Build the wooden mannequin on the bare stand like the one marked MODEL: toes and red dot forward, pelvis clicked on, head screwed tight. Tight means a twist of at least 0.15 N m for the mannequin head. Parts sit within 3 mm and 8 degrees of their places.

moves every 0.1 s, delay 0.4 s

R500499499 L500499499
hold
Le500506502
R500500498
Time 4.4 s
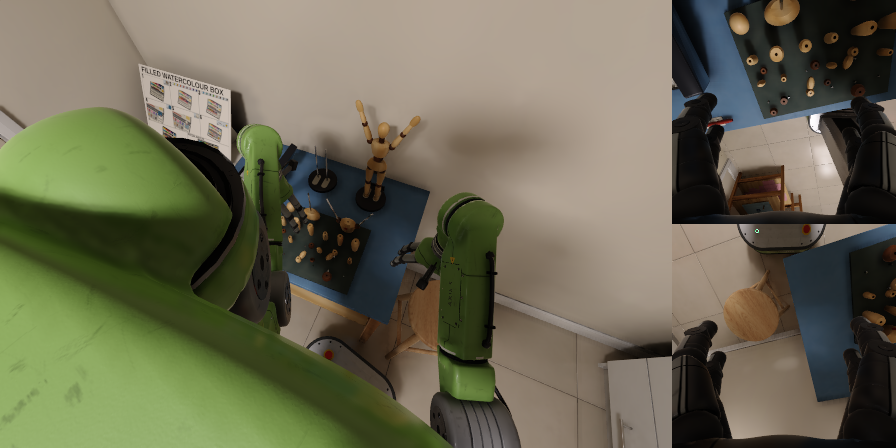C560 R552656304500600500420500560126t518426647i518574647m482574647r482426647e548621233 L460663354500600500580500439126t518574647i518426647m482426647r482574647e467619280 E537560

R500500498
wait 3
B499501499
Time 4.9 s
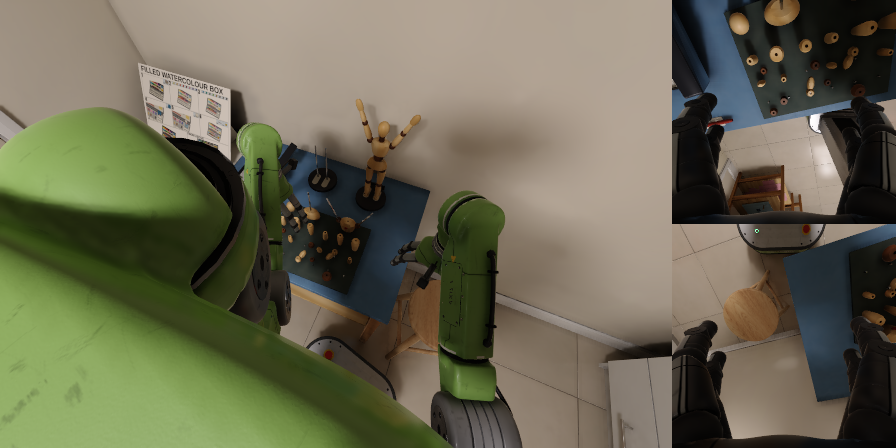C560 R552655304500600500420500560126t518426647i518574647m482574647r482426647e548620233 L460662354500600500580500439126t518574647i518426647m482426647r482574647e467620280 E537560

B495507495
B489516489
B482528481
B476537475
B471546469
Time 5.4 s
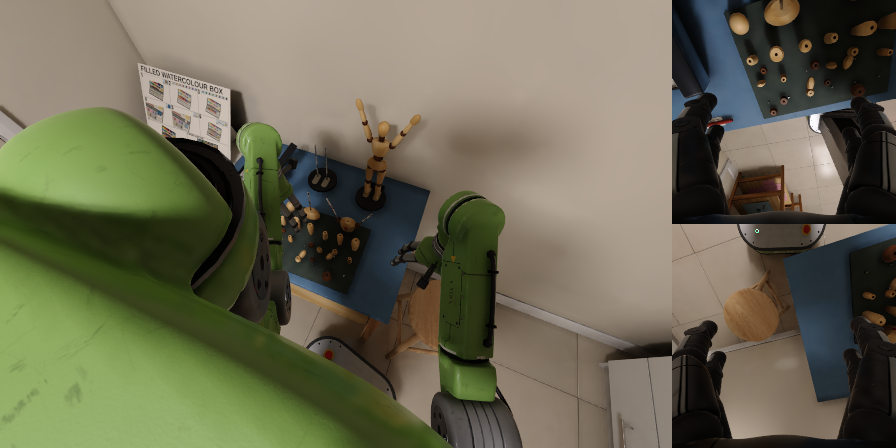C560 R552655304500600500420500560126t518426647i518574647m482574647r482426647e547620233 L460662354500600500580500439126t518574647i518426647m482426647r482574647e467620280 E537560

B467552465
B464557462
B463558461
B464557462
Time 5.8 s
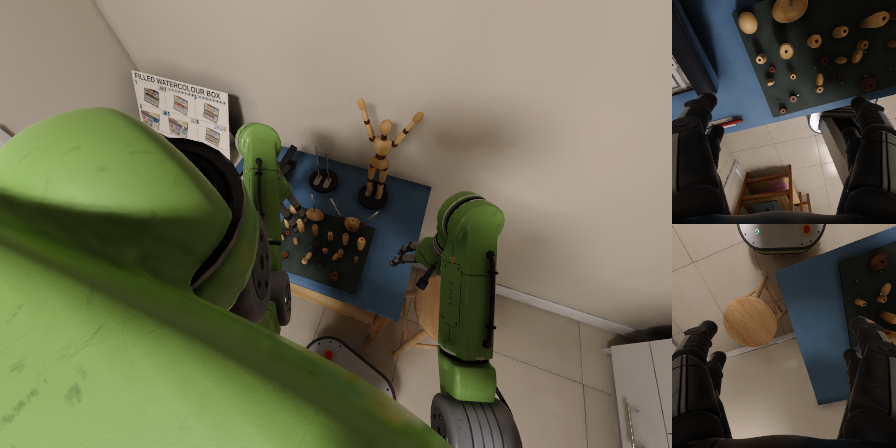C560 R551655304500600500420500560126t518426647i518574647m482574647r482426647e548620233 L459661354500600500580500440126t518574647i518426647m482426647r482574647e467620280 E537560

B466554463
B469549466
B473542471
B478534477
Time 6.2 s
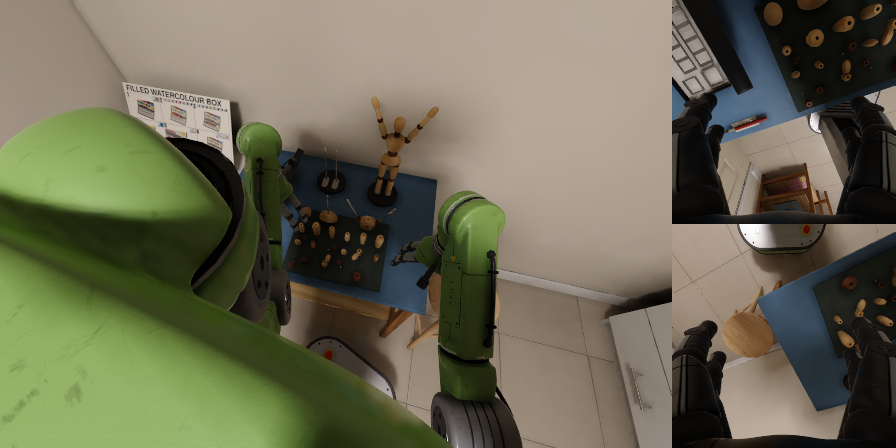C560 R552655305500600500420500560126t518426647i518574647m482574647r482426647e551620234 L460662354500600500580500439126t518574647i518426647m482426647r482574647e470620280 E537560

B484525484
B491513491
hold
hold
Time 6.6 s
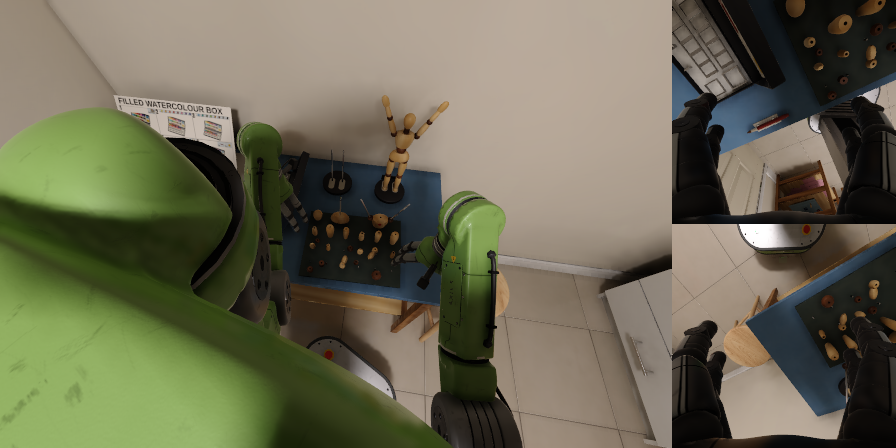C560 R553655304500600500420500560126t518426647i518574647m482574647r482426647e551620233 L461662354500600500580500440126t518574647i518426647m482426647r482574647e470620280 E537560

hold
hold
hold
hold
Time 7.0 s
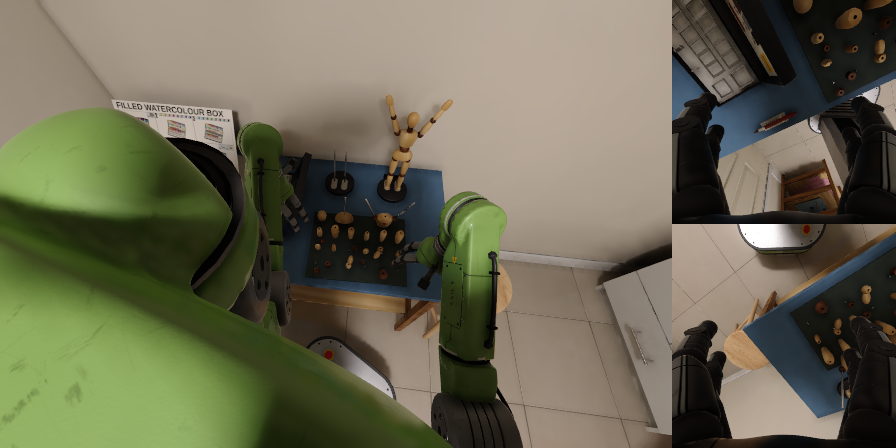C560 R553655304500600500420500560126t518426647i518574647m482574647r482426647e549620232 L461662354500600500580500439126t518574647i518426647m482426647r482574647e468620280 E537560

hold
hold
hold
L506496502499507501500
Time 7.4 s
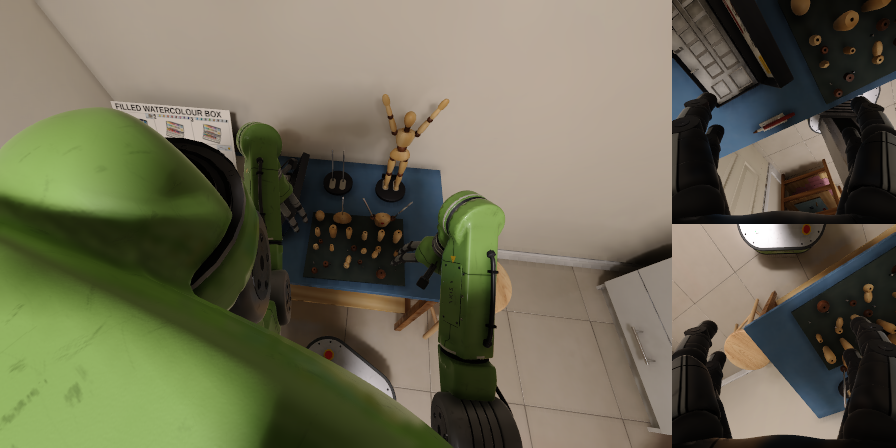C560 R552655304500600500420500560126t518426647i518574647m482574647r482426647e547620233 L460662354500600500580500439126t518574647i518426647m482426647r482574647e466620280 E537560

L512493507498515502500e501491512
L520493515496525504500
L526496520495532506500
L530500523496537507500
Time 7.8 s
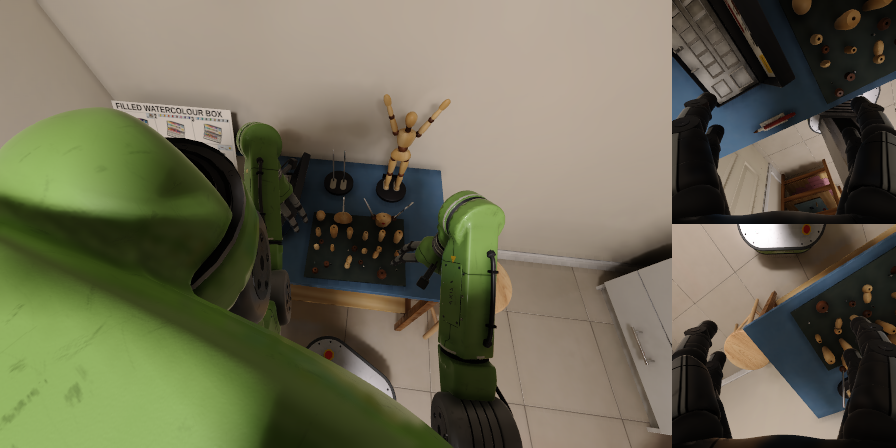C560 R552655304500600500420500560126t518426647i518574647m482574647r482426647e548620233 L460662354500600500579500439126t518574647i518426647m482426647r482574647e467620280 E537560

R500499499 L532503524497539507500
L532506524498539508500
L531507524499540508500
L529508524500540508500
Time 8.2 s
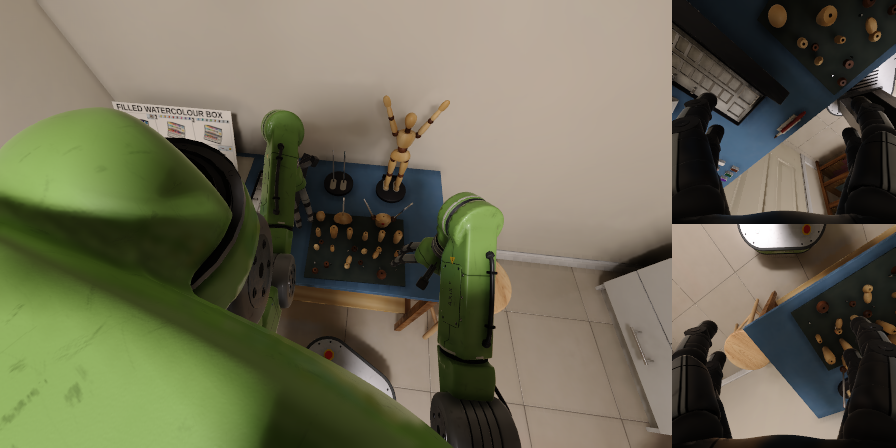C560 R552656304500600500420500560126t518426647i518574647m482574647r482426647e548621233 L469661361492600495551500414126t518574647i518426647m482426647r482574647e468618288 E537560

L528509525501540508500
L527509526503540508500
L526509528505540507500
L524509528506539506500
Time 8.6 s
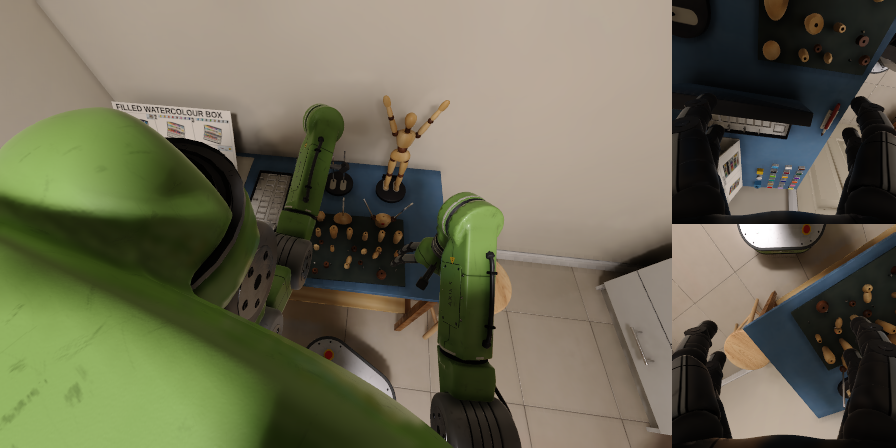C560 R552655304500600500420500560126t518426647i518574647m482574647r482426647e547621232 L481663372479598500496499400126t518574647i518426647m482426647r482574647e474621299 E537560

L522509529507540505500
L519509531509540505500
L515509532510540504500
L510512532510540502500
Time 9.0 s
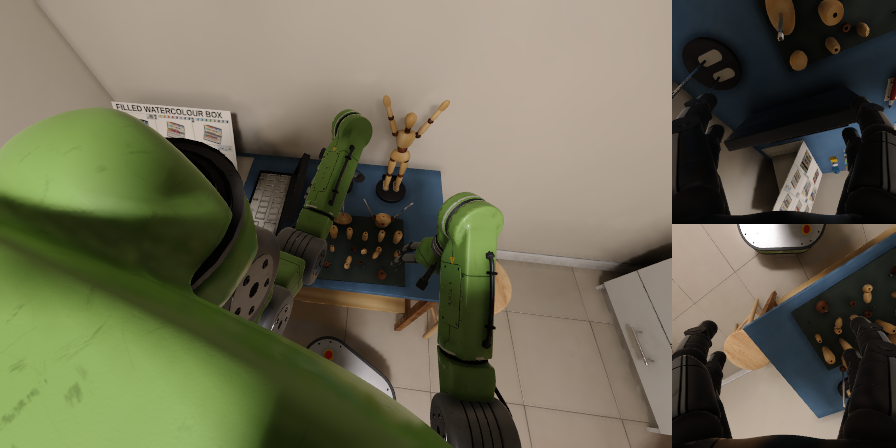C560 R552655304500600500420500560126t518426647i518574647m482574647r482426647e547621232 L492668384472595517443498418126t518574647i518426647m482426647r482574647e480627304 E537560

L505517531510540501500
L500523524510537501500
L496526515509532500500
L496525506507520499500
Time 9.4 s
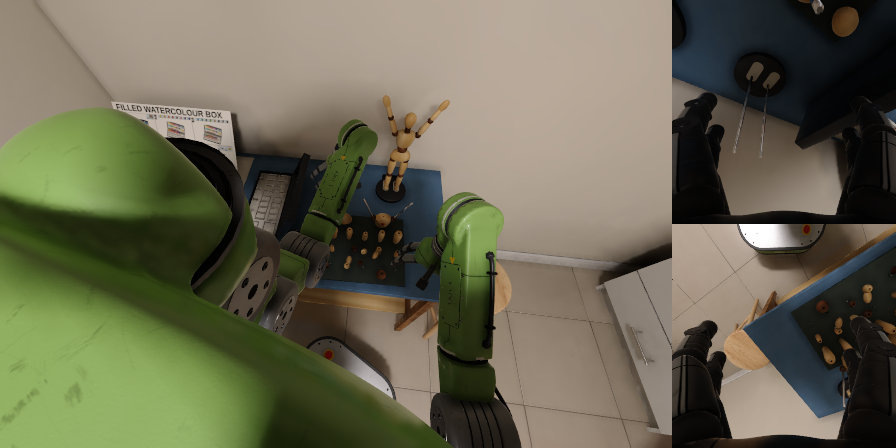C560 R552655304500600500420500560126t518426647i518574647m482574647r482426647e547621232 L500672398482590540408499461126t518574647i518426647m482426647r482574647e481631304 E537560

L497520501505508498500
L498512498
hold
L500500498501500500500
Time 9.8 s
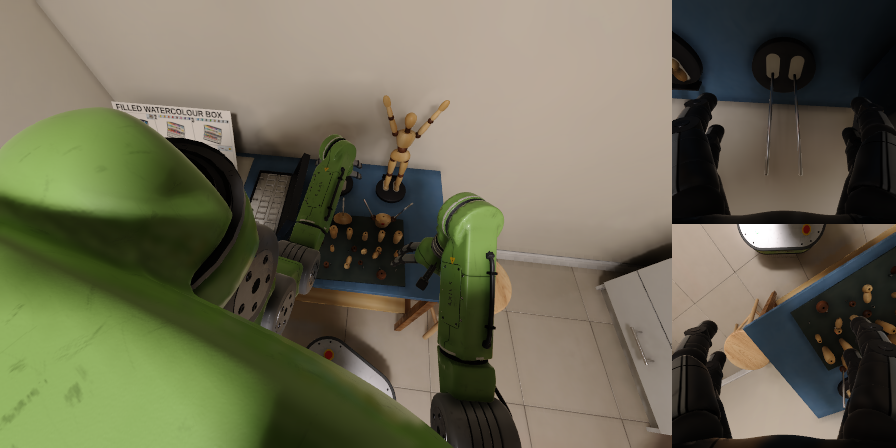C560 R552655304500600500420500560126t518426647i518574647m482574647r482426647e547621232 L501681407504585553400499509126t518574647i518426647m482426647r482574647e477635301 E537560

hold
L500499499
hold
hold
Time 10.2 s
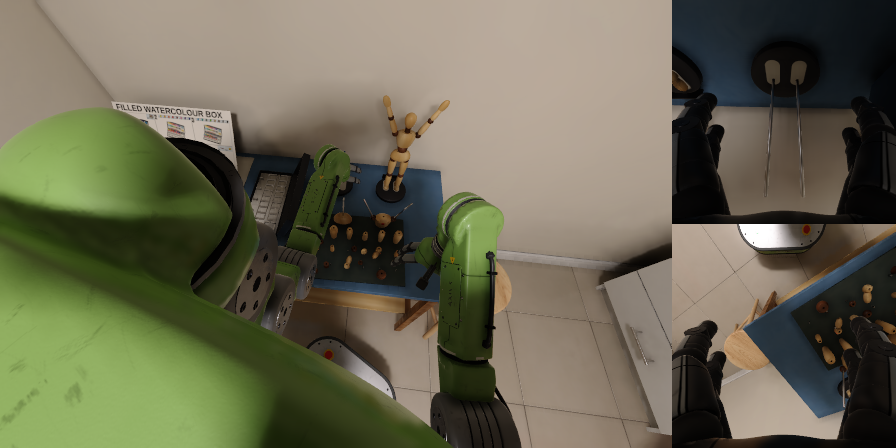C560 R552655304500600500420500560126t518426647i518574647m482574647r482426647e547621233 L501686407507583555401500512126t518574647i518426647m482426647r482574647e475637299 E537560

L499498499
hold
L500498498
hold
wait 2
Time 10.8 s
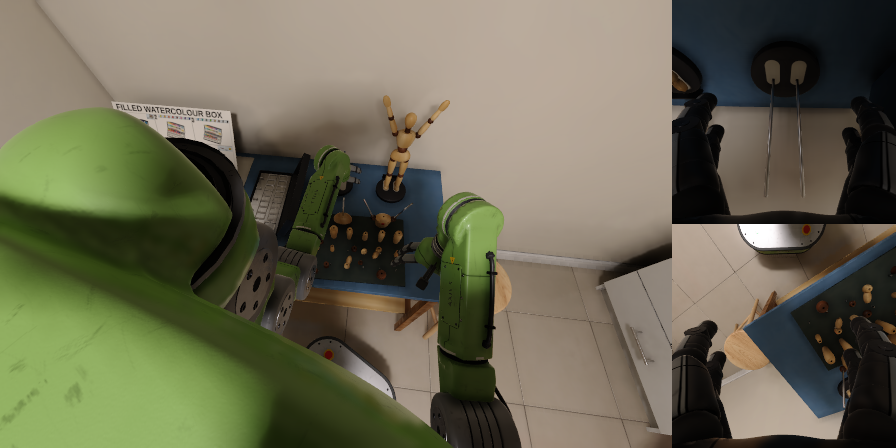C560 R552655304500600500420500560126t518426647i518574647m482574647r482426647e547621232 L500686407507583555401500512126t518574647i518426647m482426647r482574647e475637298 E537560

L500509506
L501520513t500498500i500502500m500502500r500498500
L501527516t500495502i500508503m500508503r500492503
L501528517t500498500i500502500m500502500r500498500
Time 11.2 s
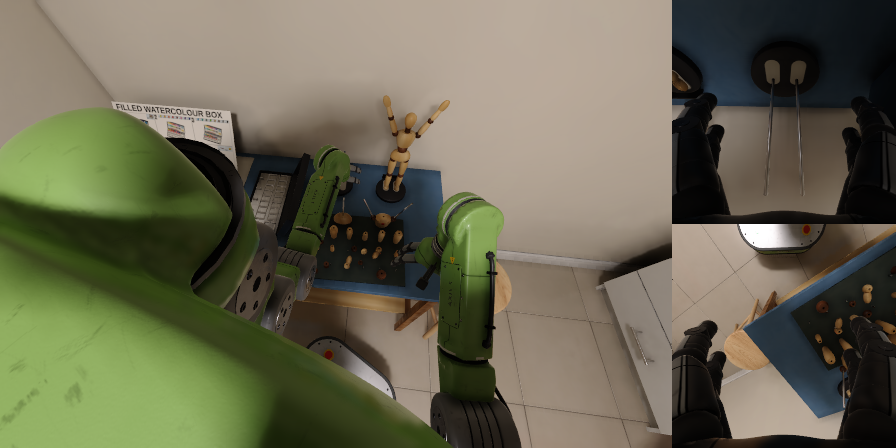C560 R552655304500600500420500560126t518426647i518574647m482574647r482426647e547621232 L500686407507583555401500512126t518574647i518426647m482426647r482574647e475637298 E537560

L501527516
L502525516
L502522514t500497501i500505501m500505501r500495501
L502519512t500501500i500499500m500499500r500501500
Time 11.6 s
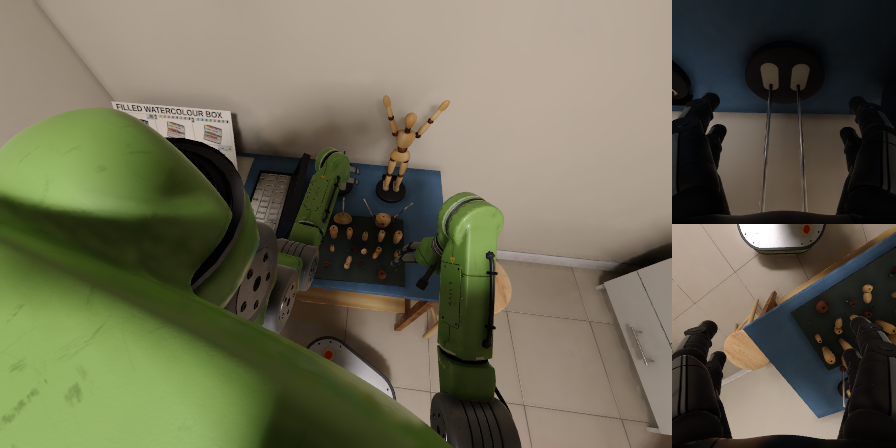C560 R552655304500600500420500560126t518426647i518574647m482574647r482426647e547621233 L501694413507583555401500512125t518571648i518430648m482430648r482570648e476636303 E537560

L501514508t500500499i500499500m500499500r500501500
L501508505t500501499
L501503502
hold
